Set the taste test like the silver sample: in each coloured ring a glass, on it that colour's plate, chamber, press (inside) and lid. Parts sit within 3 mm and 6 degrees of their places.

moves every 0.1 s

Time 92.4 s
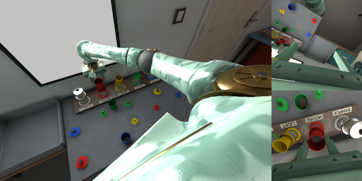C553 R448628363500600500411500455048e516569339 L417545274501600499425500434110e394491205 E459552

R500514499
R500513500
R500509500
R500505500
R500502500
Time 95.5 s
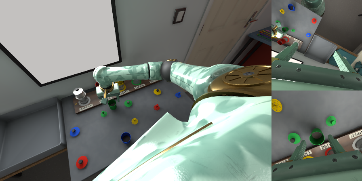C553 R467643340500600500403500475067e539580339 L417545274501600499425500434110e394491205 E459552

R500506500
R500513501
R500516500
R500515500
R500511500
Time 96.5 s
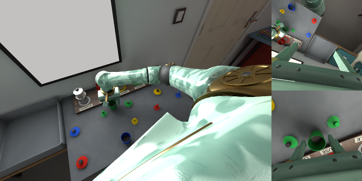C553 R467651340500600500403500475055e538583337 L417545274501600499425500434110e394491205 E459552

hold
R500499499
hold
R500499500500500500492
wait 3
R501492501
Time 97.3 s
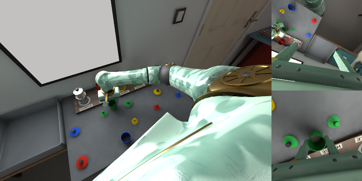C553 R467651340500600500403500475047e538583337 L417545274501600499425500434110e394491205 E459552

R504482504
R510472514500498500500
R517464523500497500500
R521460528500497500500
R523459531500496500500
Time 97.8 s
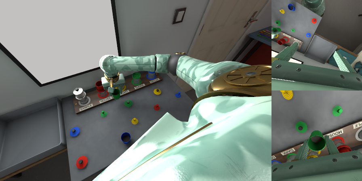C553 R475633351499600500404499470047e546575342 L417545274501600499425500434110e394491205 E459552

R523459532500496500500
R523461533500496500500
R526471535500496499500
R529483539500496499500
R530497542500495500500
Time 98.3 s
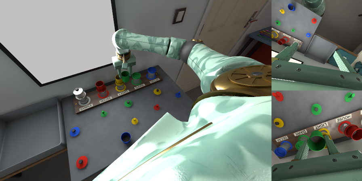C553 R489618371500600500407500463047e557564347 L417545274501600499425500434110e394491205 E459552

R531509543500495500500
R530517541501495500500
R527519537501496500500
R521515528501497500500
R513510518501498500500
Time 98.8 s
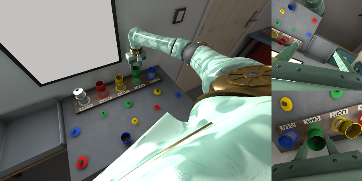C553 R503626390499600499410499456047e560565345 L417545274501600499425500434110e394491205 E459552

R506505508
hold
hold
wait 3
R499499499
hold
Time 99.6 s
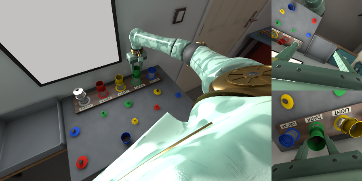C553 R503627391499600500411499455047e560565345 L417545274501600499425500434110e394491205 E459552

hold
hold
R501506500
R501511500
R501513500
R500513500
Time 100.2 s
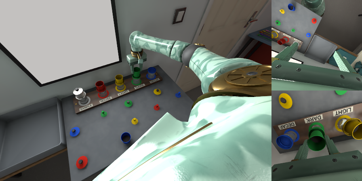C553 R504631391499600500411499455047e559567345 L417545274501600499425500434110e394491205 E459552

R500510499
R500505499
hold
R500500500
hold
hold
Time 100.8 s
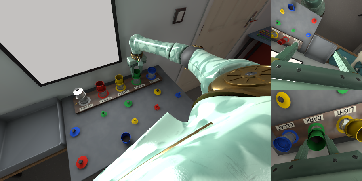C553 R504634391500600500411499455047e558568345 L417545274501600499425500434110e394491205 E459552

R500500500500500500514
hold
hold
hold
R501495499
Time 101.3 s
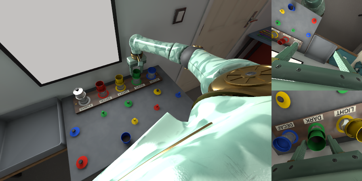C553 R503634391500600500411500455061e558568344 L417545274501600499425500434110e394491205 E459552

R501488499
R499481495
R498477488
R497482476
R495491461
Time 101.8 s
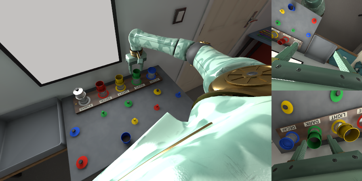C553 R502625383499600500411500455061e563565345 L417545274501600499425500434110e394491205 E459552

R494499450500500499506
R494503446
R493505445
R493506445
R493507444
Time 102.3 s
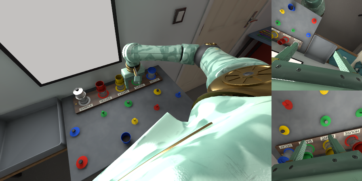C553 R499627354500600501411501455067e570565343 L417545274501600499425500434110e394491205 E459552

R493508444e498512496
R493510445499499500500
R493510446
R493511446
R493513446
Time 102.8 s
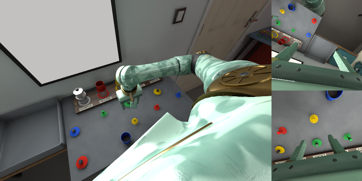C553 R495632324500600501411501455067e566572341 L417545274501600499425500434110e394491205 E459552

R493514446
R493515447
R493515449
R494515450
R495514458
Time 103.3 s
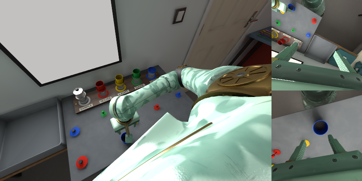C553 R491640296500600501411500455067e553585336 L417545274501600499425500434110e394491205 E459552

R496510471
R498505484
R500502494
hold
hold
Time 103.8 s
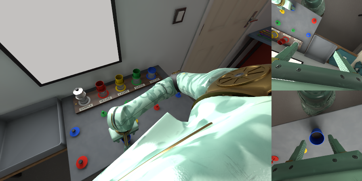C553 R490643290500600500411500455067e549589332 L417545274501600499425500434110e394491205 E459552

R500499500
R500503500
R500509501
R500514501
R500516501
R500513500
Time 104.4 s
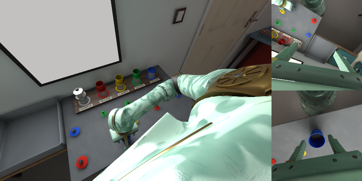C553 R490648291500600500411500455067e550591331 L417545274501600499425500434110e394491205 E459552

R501508500
R500504500
hold
hold
R500500499500500500474
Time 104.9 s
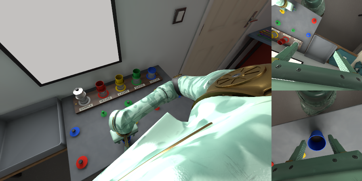C553 R490651291500600500411500455067e551592330 L417545274501600499425500434110e394491205 E459552

hold
hold
hold
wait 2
R501492502500500500490
R503484507
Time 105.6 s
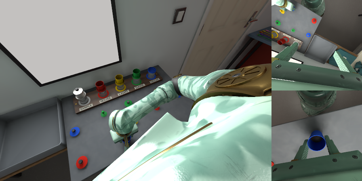C553 R490649291500600500411500455048e551592330 L417545274501600499425500434110e394491205 E459552

R508478521
R513475534e523477516
R516477543
R518482548
R518487550
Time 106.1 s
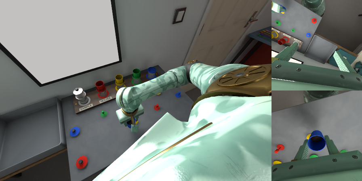C553 R497638310500600500411500454048e564579338 L417545274501600499425500434110e394491205 E459552

R518490551
R518492551
R519492551
R519492551
R519492551
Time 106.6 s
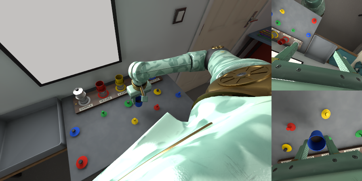C553 R507633338500600500411500455048e578565339 L417545274501600499425500434110e394491205 E459552

R519491551
R518491551
R518492550
R519493550
R519493551501501500500
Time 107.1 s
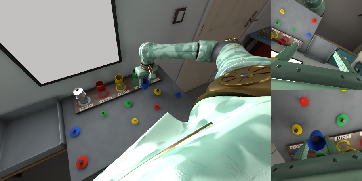C553 R518629366500600499411500455048e583559339 L417545274501600499425500434110e394491205 E459552

R519494551
R519495551
R518496550
R517497549
R517499546
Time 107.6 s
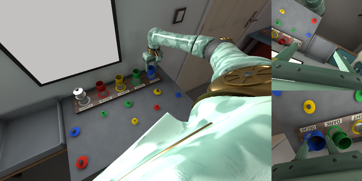C553 R528627394500600499411499455048e577560342 L417545274501600499425500434110e394491205 E459552

R513500534
R508500521
R503499510
hold
hold
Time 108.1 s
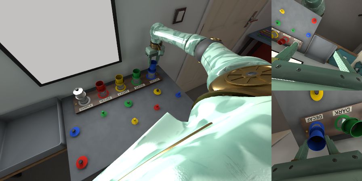C553 R532627405500600500411500455048e570561344 L417545274501600499425500434110e394491205 E459552

R500500499
R500501499
R500506500
R500511500
R500514499
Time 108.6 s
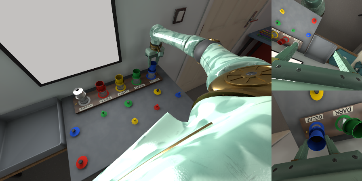C553 R532629405500600500411500455048e569562344 L417545274501600499425500434110e394491205 E459552

R500513499
R500509500
R500505500
hold
hold
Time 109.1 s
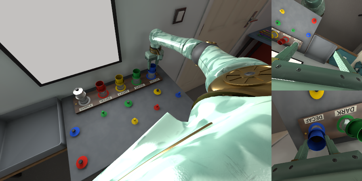C553 R532634405500600500411500455048e568564344 L417545274501600499425500434110e394491205 E459552

R500501499500500500513
hold
R500500500
hold
R500498500
R500492499
